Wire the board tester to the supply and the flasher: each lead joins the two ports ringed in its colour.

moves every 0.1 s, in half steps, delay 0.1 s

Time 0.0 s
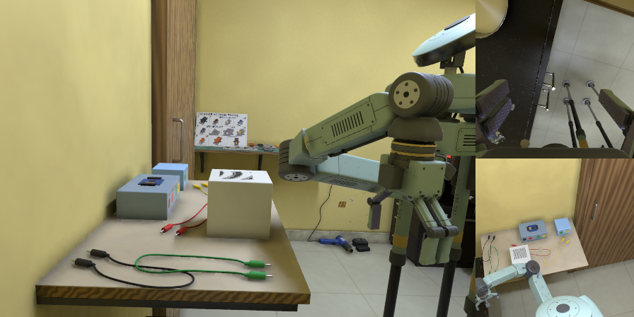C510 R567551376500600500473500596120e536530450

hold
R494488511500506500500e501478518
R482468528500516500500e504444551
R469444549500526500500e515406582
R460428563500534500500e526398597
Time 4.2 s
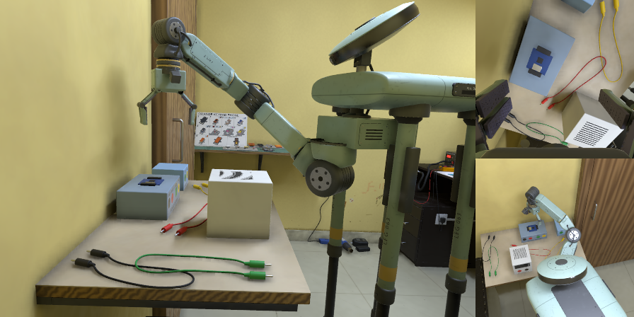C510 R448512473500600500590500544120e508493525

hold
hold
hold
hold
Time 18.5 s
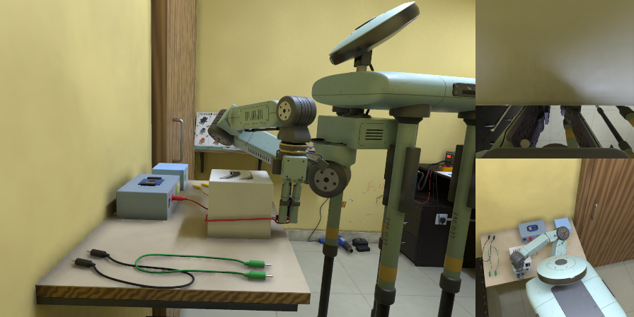C510 R528560433499600500496500600012e488516512

R476500501
R477500502
R477500502
R477502502
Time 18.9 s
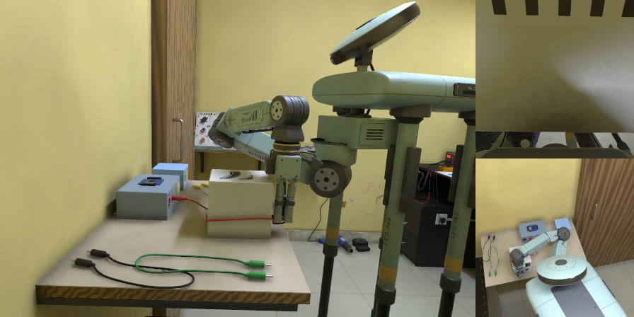C510 R525560433500600500495500600012e487518513

hold
hold
R489502503
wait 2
R494502503
R500502503
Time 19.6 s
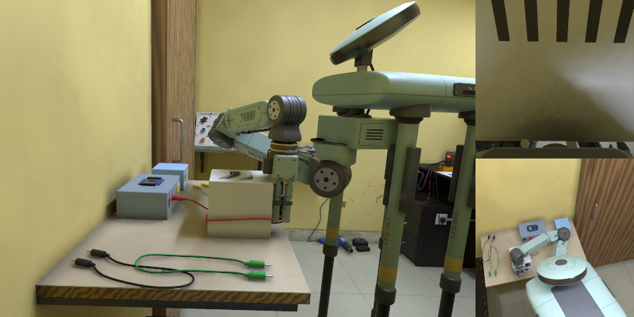C510 R524560433500600500495500600012e487518513

R503502503
hold
hold
R501502504501500501519
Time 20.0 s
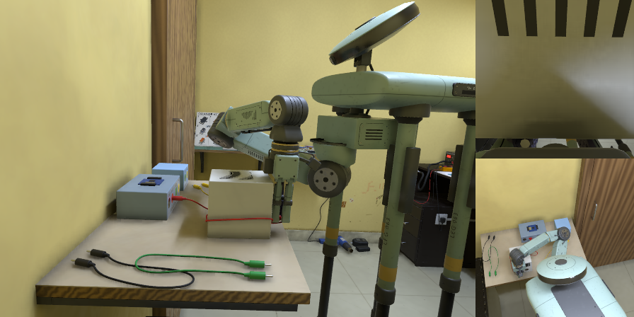C510 R524560433499600500496500600012e487518513

hold
hold
hold
hold
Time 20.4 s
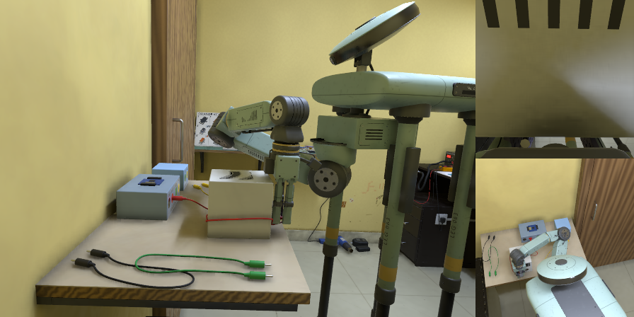C510 R525560433498600500496500600031e488518513

hold
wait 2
R507470499
R514444498499502499500
R516436493500514500500
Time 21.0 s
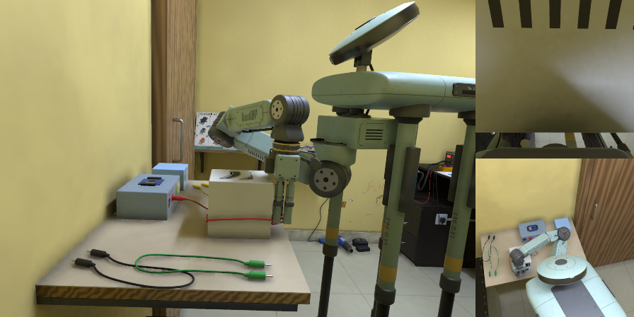C510 R526556433498600500496500600031e488514512

R513446485501528499500
R512472469501552499500
R511496456500576500500e509456466
R510508449500590500500e483494442
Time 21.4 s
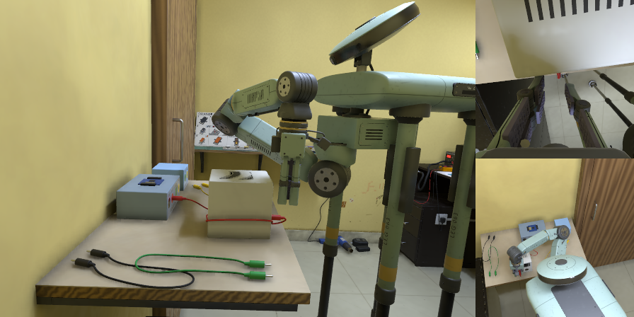C510 R529547428499600501526499597031e492503506

R506512445497596500500e475510433
R500512445497598500500e481508439
R497510448500598500500e483508444
R487510452500600500500e483516450
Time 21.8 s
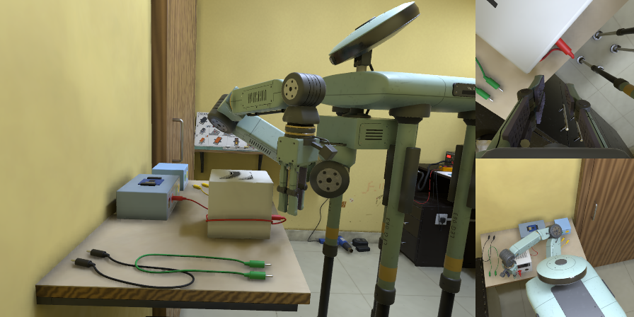C510 R530549417500600501583500556031e488504492

R477510455499600501500e488514464
R467510459499600501500e492510477
R460510461499600501500e493510481
R456510462499598501500e498502486
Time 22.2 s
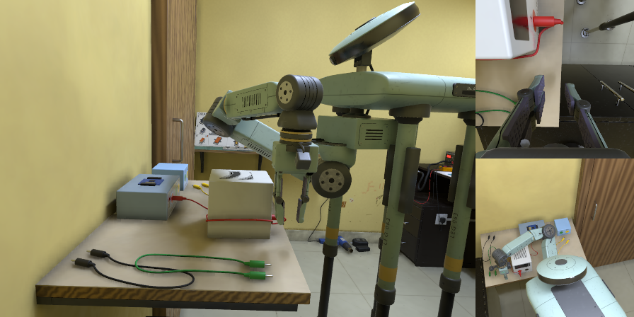C510 R524551407500600502599500485031e486507486

R456510462499600501500e495508483
R460508463499598501500e499500484
R457508463499598501500e496506482
R457508463500596503500e498502480
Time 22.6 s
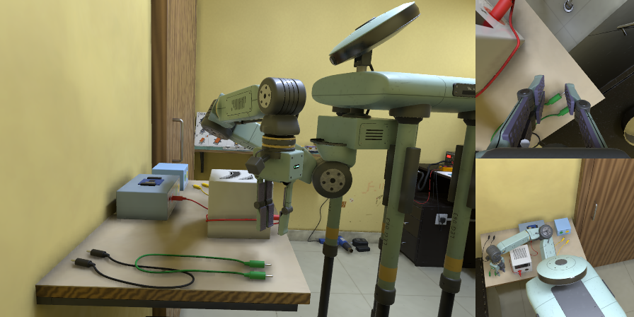C510 R515553399501600501562500422031e485508482

R461510465499592501500e495512477
R468508472499574501500e496510482
R476506481499554501500e500498489
R488502490500530503500e503492494
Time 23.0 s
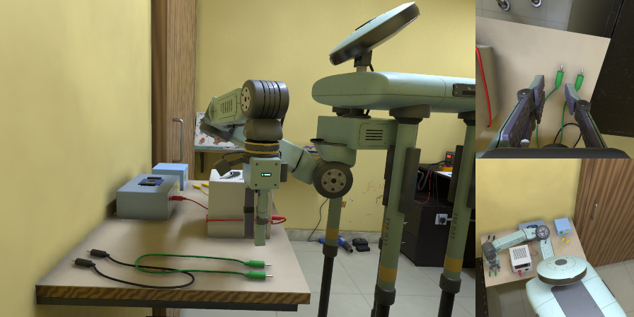C510 R507555392501600501505500400031e484509478

R497500497
hold
R500500500500500500500
R500504500499500499492
R501528499
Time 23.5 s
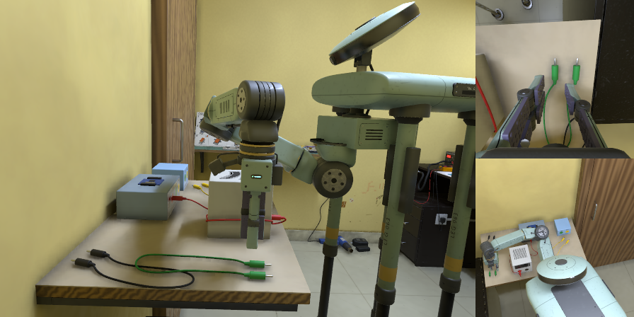C510 R506555391500600500497500400031e485509477

R501552499
R501558499
R500548500
R500526500
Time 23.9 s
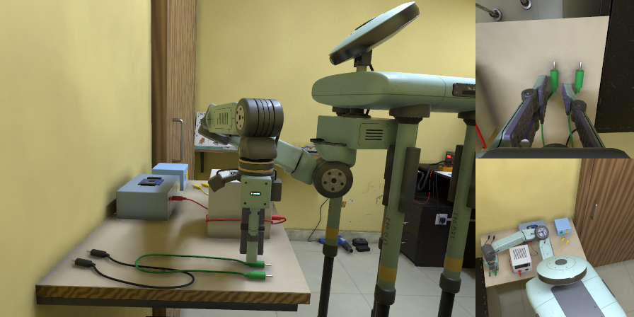C510 R506565391500600500497500400023e483513478

R500508500
hold
R500500500500500500478
hold
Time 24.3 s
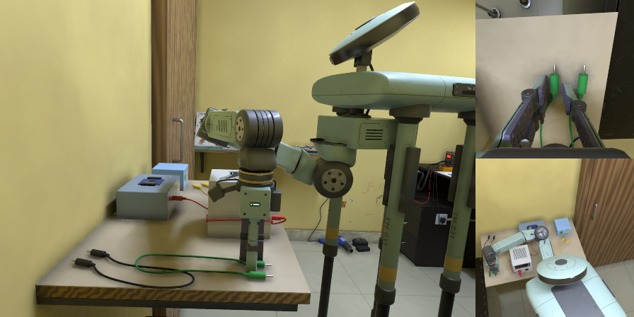C510 R506568391500600500497500400023e483513478

hold
R500500500
hold
hold
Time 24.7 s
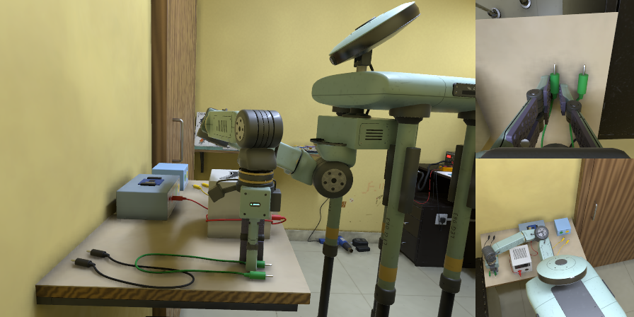C510 R506568391500600500497500400012e483513478

hold
hold
R497472500500496500500
R489446505500490500500
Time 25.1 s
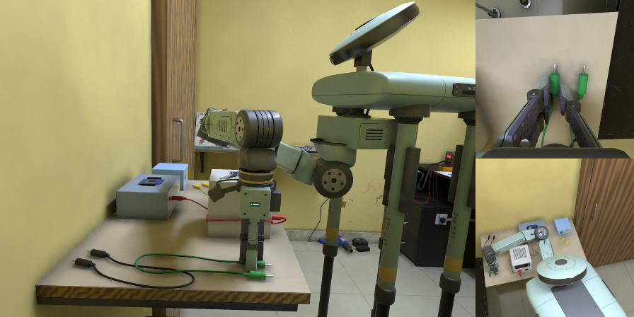C510 R506567391500600500497500400012e483512478

R463440519500466500500
R433450531500440500500
R410462541500420500500
R403474545501410501500e486542535
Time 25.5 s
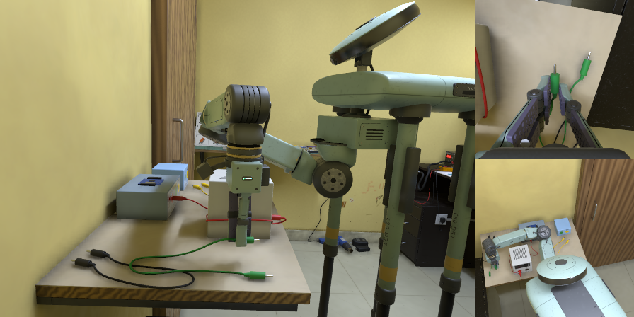C510 R495555395501600500530499405011e482514484

R405482551501406501500e495526538
R411484557501406501500e506500547
R429486570501404501500e515484563
R450490583501404501500e523478577
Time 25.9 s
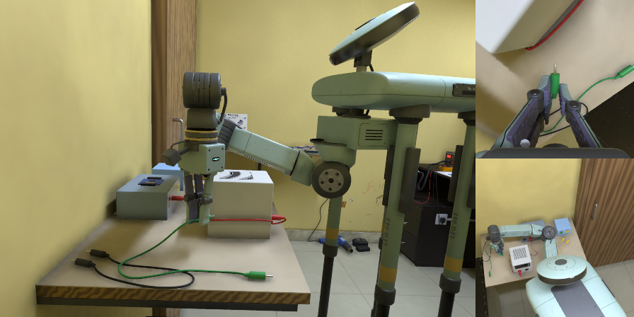C510 R476551407501600500584499446011e483516495

R469494598501404501500e526490588
R483496610500402500500e533496599
R491500613501404499500e544492602
R494500616503404500500e552492599
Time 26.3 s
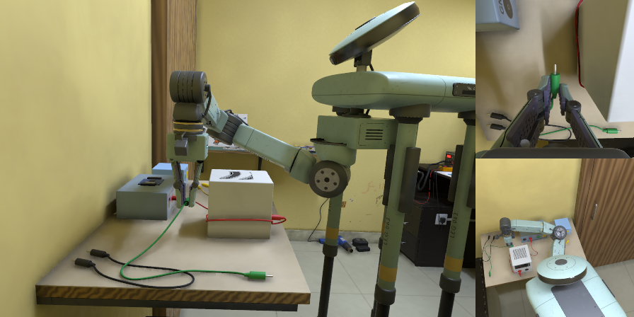C510 R469549429500600500599500515011e490514516

R495500617501402499500e557500595
R497500619501400499500e561504591
R498502617503402500500e568502587
R500506613503404500500e576496580
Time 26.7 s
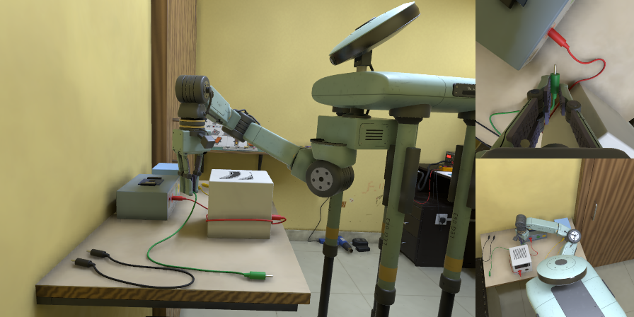C510 R468550455499600500563501577011e504515537

R507518603501408499500e573506571
R512532591501418499500e568516563
R503540558501446501500e540524539
R489540527500474500500e515514516
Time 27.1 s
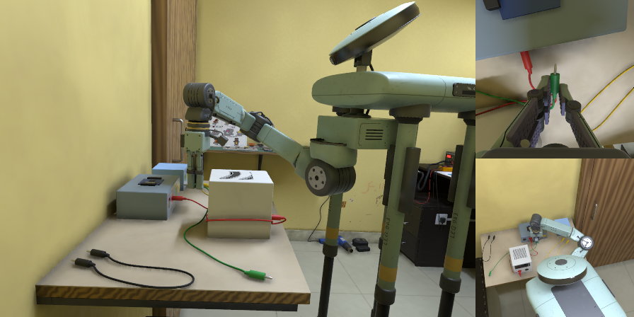C510 R470555476499600500506500600011e518518550

R487528507501488499500e503500503
R493510501
hold
R500500500
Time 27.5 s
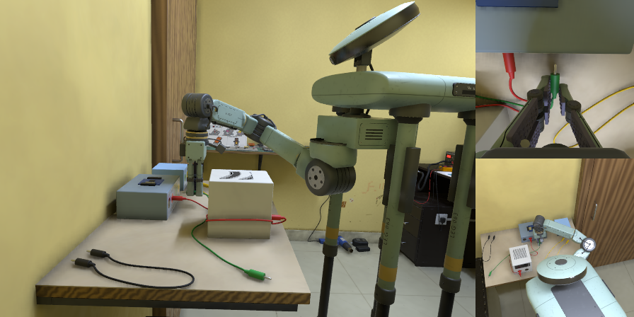C510 R468559478499600500498500600011e518518551

hold
R494500500
R487500501500498500500
R482500501
R482500501
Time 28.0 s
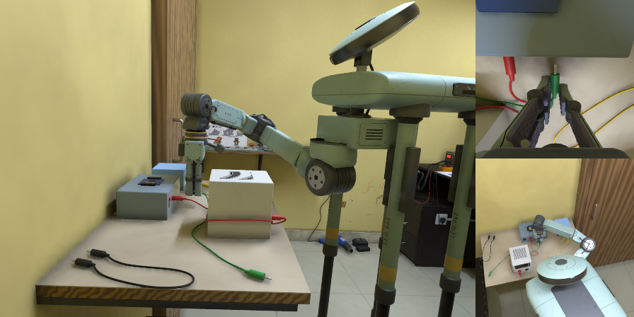C510 R466559478499600500497500600011e517519550

R480500499
R480500499
R480500499
R479500501
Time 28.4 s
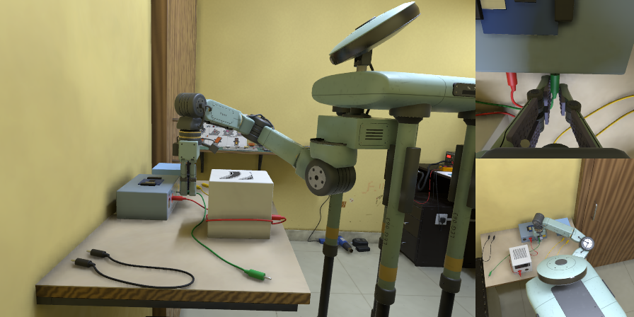C510 R462559478500600500496500600011e514519548

R479500501
R479502501
R482502501
hold
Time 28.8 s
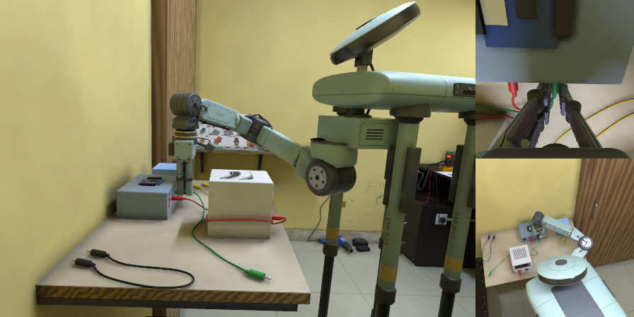C510 R460559478501600500496500600011e513519547

hold
R496502501
R503502500
R504502502
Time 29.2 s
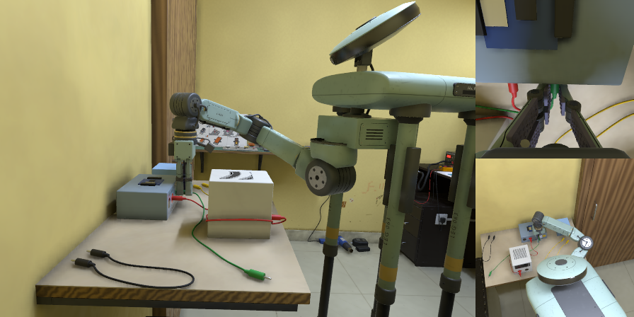C510 R460559478500600500497500600011e514519548

hold
hold
R503500500500500500519
hold
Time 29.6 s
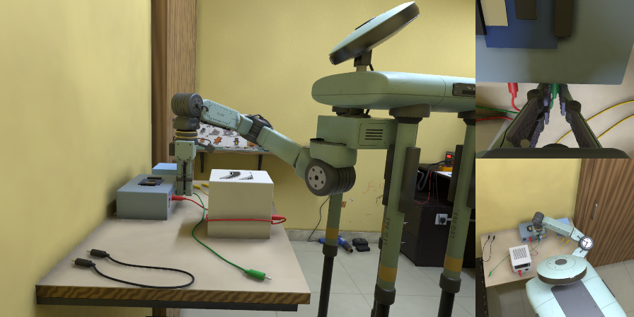C510 R460559478499600500496500600012e514519548

hold
hold
hold
hold
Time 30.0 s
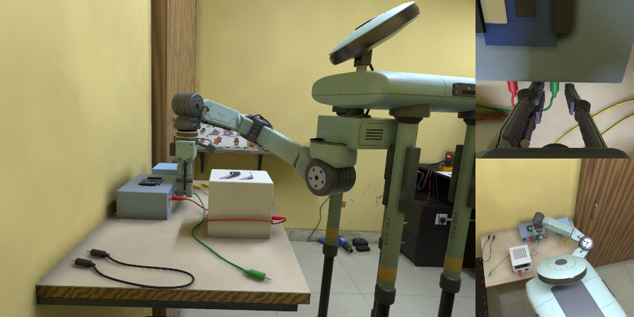C510 R461559478499600500497500600031e514519548

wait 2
R500468500
R501440504500502500500
R506438521500510500500
R511456547500522500500
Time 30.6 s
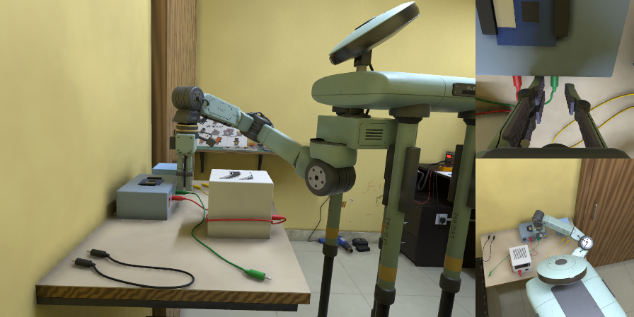C510 R461551479499600500498500600031e516515547

R519484581500536500500
R527510607500548500500
R531522620500554497500e593510552
R532522621500556497500
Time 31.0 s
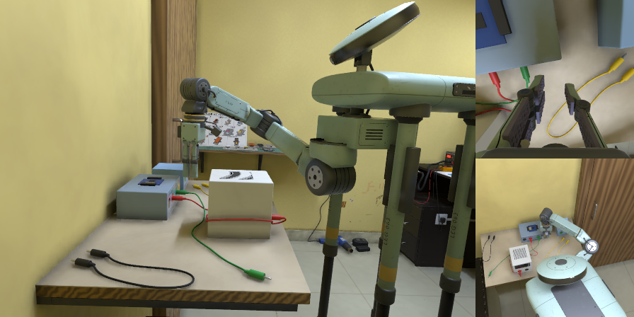C510 R465549497499600500527500596031e532516557

R531522617501554499500
R528522611501550499500
R523518591500542500500e569500518
R516514570500532500500e561474503
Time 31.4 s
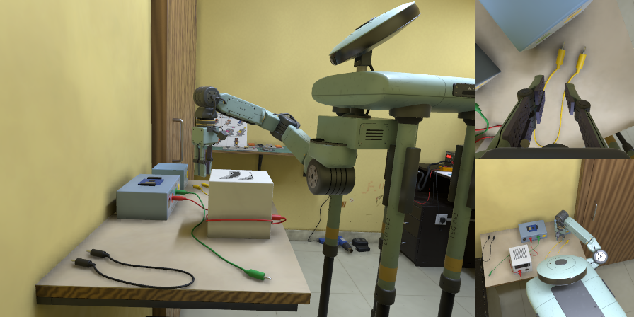C510 R472554522500600500562500579031e550518564

R509506536501516499500e534470495
hold
R499500501
R500500500
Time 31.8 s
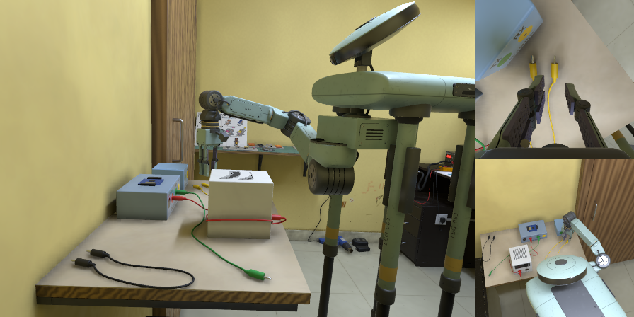C510 R473555529500600500570500572031e554514563

hold
hold
hold
hold
hold
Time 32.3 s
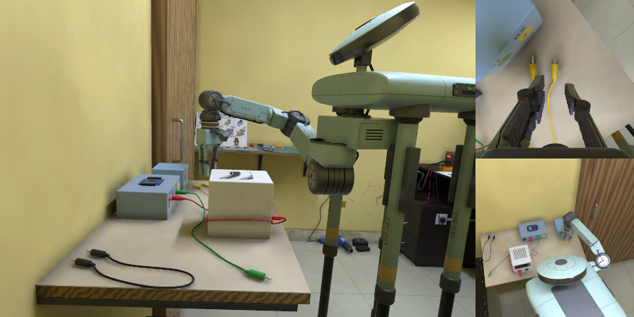C510 R473555529500600500570500572031e554514563

R499528501500502500492
R496556504500504500500
R496562504
R497548503
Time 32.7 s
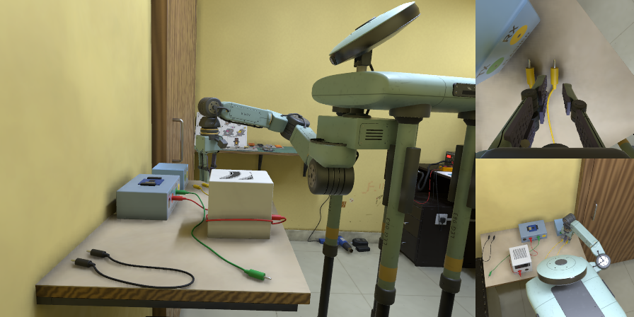C510 R473564529500600500571500571023e554518565

R501528501
hold
hold
R500502500500500500477
hold
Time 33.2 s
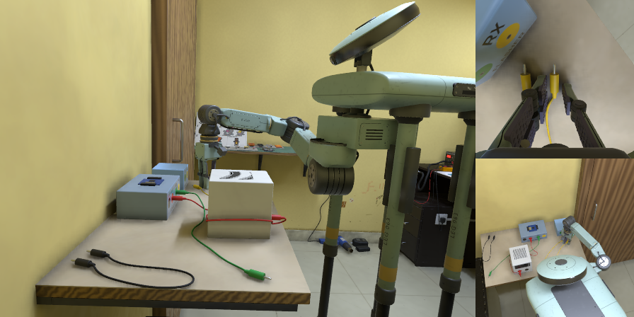C510 R473568529500600500571500571023e554520565

hold
hold
hold
hold
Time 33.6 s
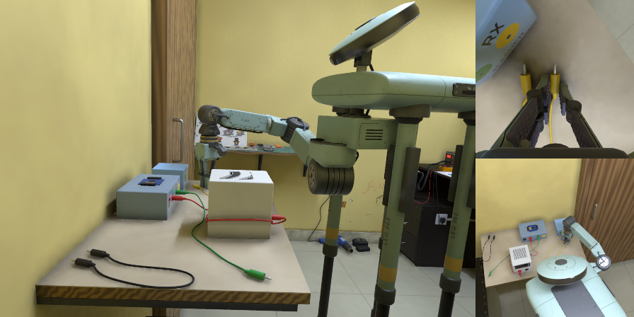C510 R473568529500600500571500571012e554520565

hold
hold
R500474500500498500500
R499448501500492500500
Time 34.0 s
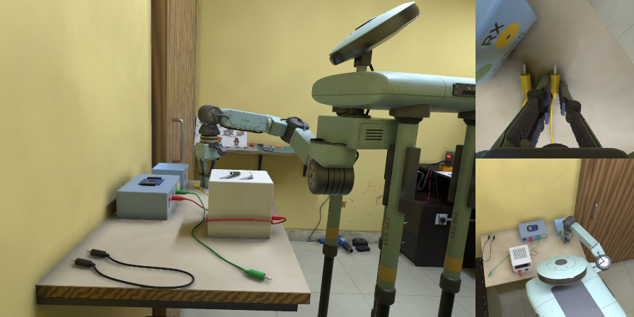C510 R473567530500600500571500571011e554520565

R497444506500476500500
R497456511500456500500
R494474517501432501500e496498498
R491486520501418501500e502488496
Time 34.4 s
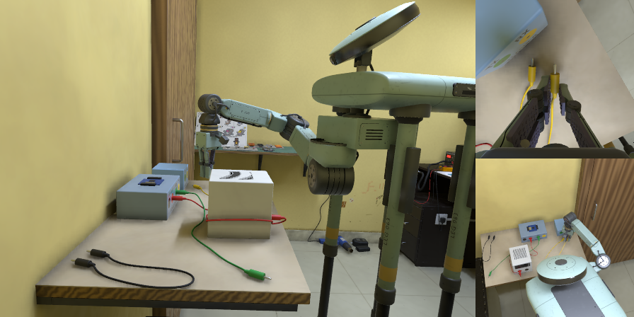C510 R472556531500600500552500586011e553518564

R490494518501424501500e499498499
R490502515501440501500e491512503
R484516509500460500500
R480528505500480500500
